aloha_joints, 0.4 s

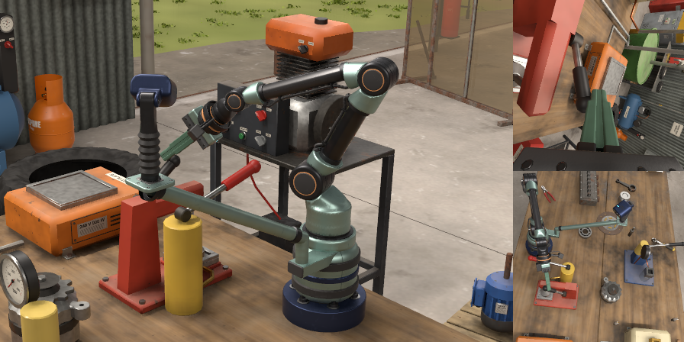R joints -20 -34 145 19 90, 361 130 285, 72 26 -65, 61 22 76, 0. Camera -1040 1214 924, 67 -65 -36, -69 -72 2
[-0.345, -0.592, 2.530, 0.340, 1.573, 0.00]

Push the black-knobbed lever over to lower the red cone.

[-0.351, -0.657, 2.489, 0.532, 1.558, 0.00]
